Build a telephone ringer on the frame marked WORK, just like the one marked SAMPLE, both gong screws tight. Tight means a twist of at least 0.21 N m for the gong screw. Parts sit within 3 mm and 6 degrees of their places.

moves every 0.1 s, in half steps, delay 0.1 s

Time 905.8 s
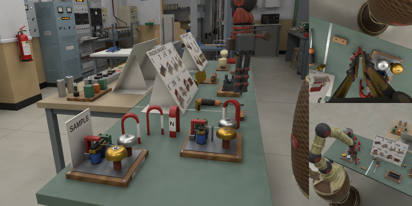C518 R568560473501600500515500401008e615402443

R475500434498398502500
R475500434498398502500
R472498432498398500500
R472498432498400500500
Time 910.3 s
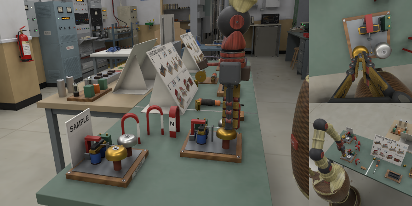C518 R550575429500600500545500589008e594410427

R495498497500616500500
R495498497498620500500
R494498499498620500500
R494498501498620500500
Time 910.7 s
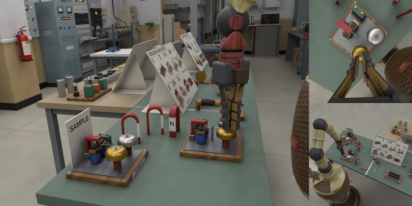C518 R549575428500600500594500534008e594411427

R494498501500618500500
R495498503500620500500
R495498505500620502500
R497498507500620502500
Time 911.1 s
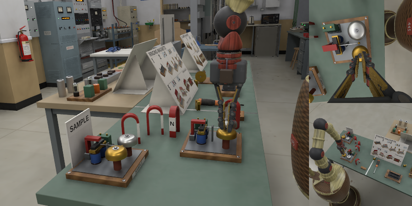C518 R547575428500600500589500454008e593411427

R497498507500618502500
R500498508498618500500
R500498508498618500500
R502498508500620500500
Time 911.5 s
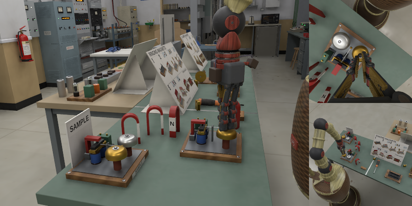C518 R546575429500600500526500403008e592411427

R504498507500620500500
R504498507500620502500
R505498507500620502500
R507498507500618500500
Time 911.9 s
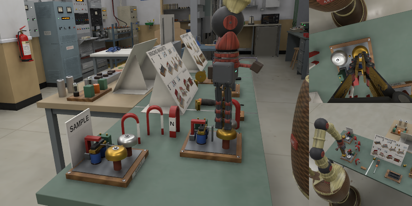C518 R546575431500600500446500416008e592411428

R509498504500618500500
R509498502500620500500
R509498502500620500500
R508498500500620500500
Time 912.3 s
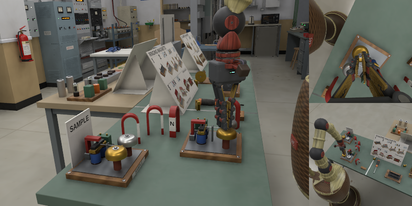C518 R548575432500600500402501482008e593411428

R508498498500618502500
R507498496500618502500
R507498496500618500500
R505498497498616500500
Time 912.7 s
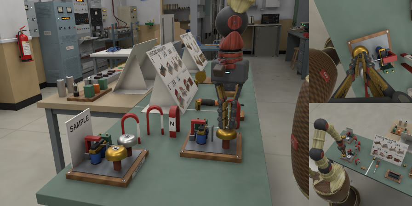C518 R549575431500600500420500560008e594411428

R505498495498602500500
R504496497500580500500
R502496500500546500500
R502496500500518500500
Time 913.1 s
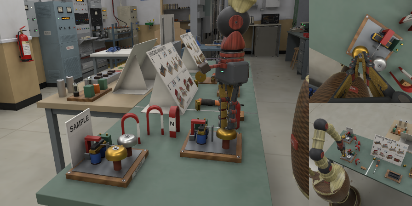C518 R550575430500600500477500597008e594411428

hold
hold
R502496502500500500505
hold
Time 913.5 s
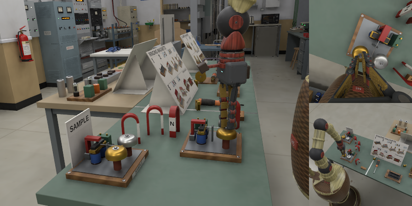C518 R550575430500600500485500599008e594410428

hold
hold
hold
hold
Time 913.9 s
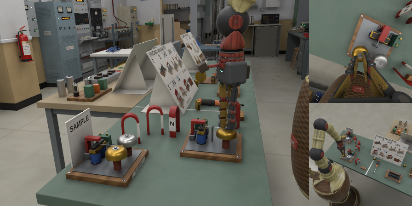C518 R550574430501600500486500599013e594410428

hold
R502494502
R502488502500494502500
R501488504500472502500
R501490504500444500500
R501496506500414500500
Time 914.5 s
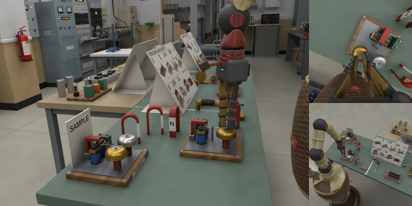C518 R550573430500600500479500598013e595410428

R497496507500394500500
R497498507500384500500
R495496505500380500500
R497498505500380500500
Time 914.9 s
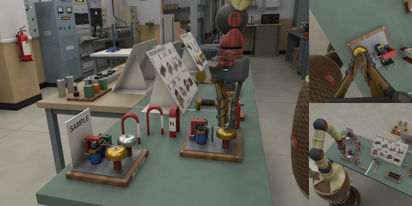C518 R549573431500600500416500555013e595410428

R495496503500380500500
R496498501500380500500
R496498499500382500500
R496498499500382500500
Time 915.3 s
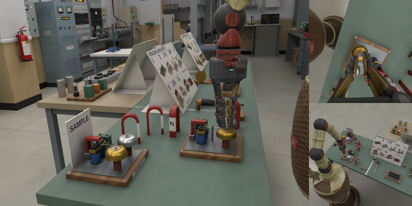C518 R548573432500600500401500485013e594410428

R496496499500380500500
R497496496500380500500
R499498496500380500500
R501498494500382500500
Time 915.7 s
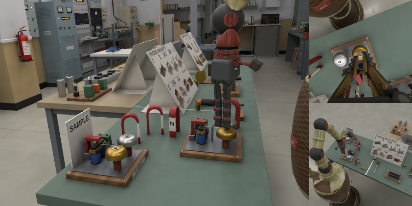C518 R546573431500600500453500412013e594410428

R503498493500382500500
R503496495500382500500
R505496495500380500500
R505496495500380500500
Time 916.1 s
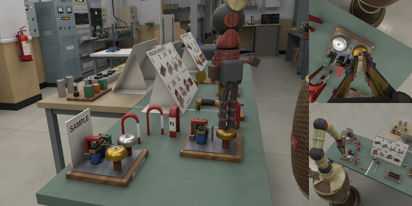C518 R546573429500600500522500403013e594410427

R507498496500380500500
R508498498500382500500
R510498498500382500500
R510496498500380500500
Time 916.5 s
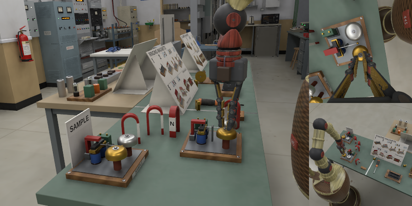C518 R547573428500600500587500450013e594410427

R510496500500380500500
R509496502500380500500
R509498504500382500500
R507498507500382500500
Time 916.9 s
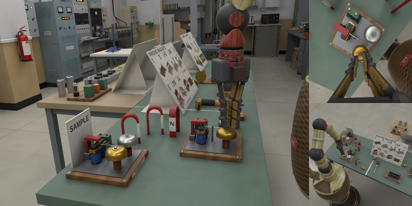C518 R549573428500600500592500540013e595410426

R507498507500384500500
R505498507500398500500
R505502505500420500500
R505504505500454500500
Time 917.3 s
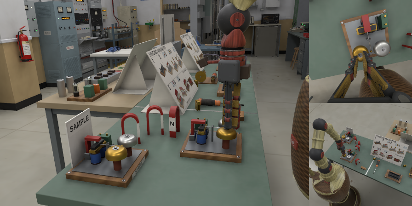C518 R549573429500600500540500592013e595409427

R503504504
R502502502
R502500502498500500500
hold
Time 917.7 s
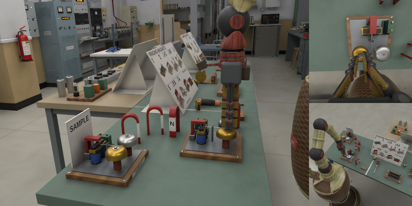C518 R550574429500600500527500596013e594410427

hold
hold
R502498500500500500487
hold
hold
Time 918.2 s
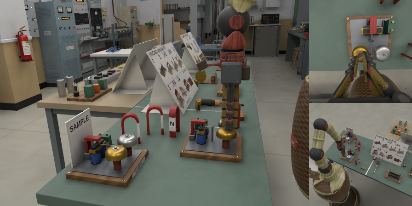C518 R550575429500600500527500596013e594410427

hold
hold
hold
hold
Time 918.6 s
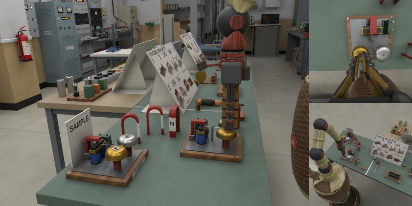C518 R550575429500600500527500596008e594410427

hold
R502496502500504500500
R502496500500528500500
R500496498500556500500
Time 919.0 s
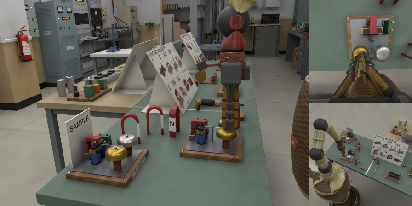C518 R550575429500600500528500596008e594410427

R499496496500586500500
R497496496500606500500
R495496497500616502500
R495496497500620502500
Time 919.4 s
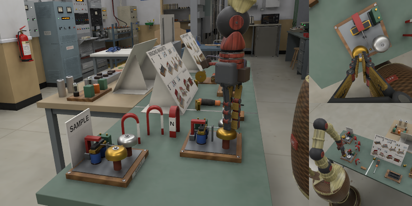C518 R549575429501600500573499569008e593410427

R494496499500620502500
R494496501498620500500
R495496503498618500500
R495496503500618500500
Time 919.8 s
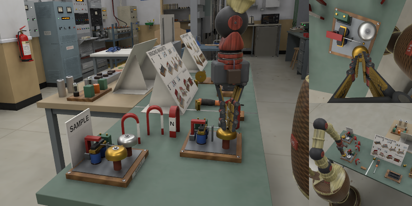C518 R548575428500600500600500503008e593411427

R495496505500618502500
R497496505500620502500
R497496507500620502500
R500496508500620500500
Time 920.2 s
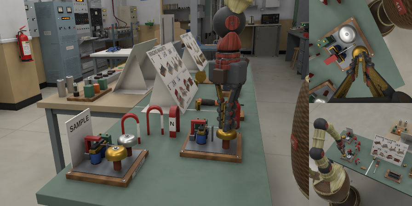C518 R547575429500600500571500429008e592411427

R500496508500620500500
R502496508500620500500
R504496507500618500500
R504496507500618500500
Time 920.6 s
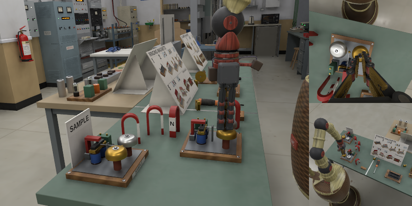C518 R546575430500600500485500401008e592411428

R505496507500620500500
R507496507500620502500
R507496505500620502500
R509496502500620500500
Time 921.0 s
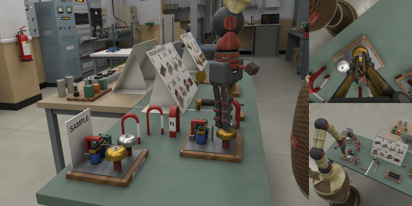C518 R547575431500600500417500444008e592411428

R509496502500620500500
R508496500500618500500
R508496498500618500500
R508496498498620500500
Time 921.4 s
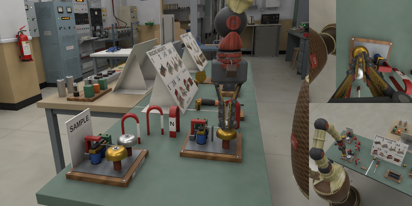C518 R548575432500600500403500523008e593411428

R507496496498620500500
R505496495500616500500
R505496495500600500500
R504496497500580500500
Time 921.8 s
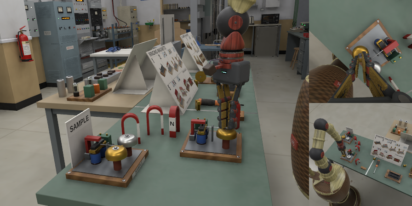C518 R550575431500600500450500587008e594410428

R502496500498546500500
hold
hold
R502496502500500500510
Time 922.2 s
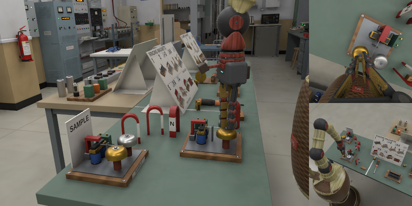C518 R550575430500600500485500599008e594410428

R502496502500500500506
hold
hold
R502496502500500502500
R502496502
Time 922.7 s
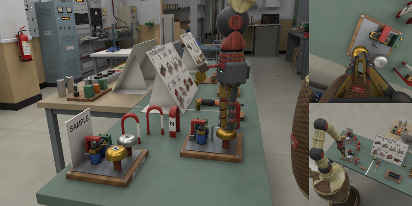C518 R550575430500600500485500599012e594410428

hold
R502492502
R502490502500496500500
R502490502500472500500
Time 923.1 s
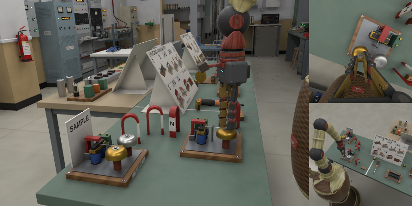C518 R550574430500600500485500599014e594410428

R503492504500444500500
R501494506500414500500
R500496508500394500500
R497498507500384500500
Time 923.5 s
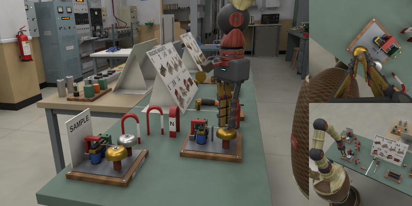C518 R549573431500600500445500583014e595409428

R497498505500380500500
R495498505500380500500
R495498503500380500500
R494496501500382500500
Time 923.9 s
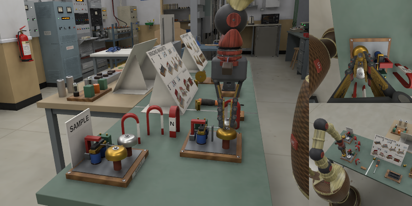C518 R548573432500600500401500516014e595410428

R496496501500382500500
R496496499500380500500
R497498496500380500500
R497498496500380500500
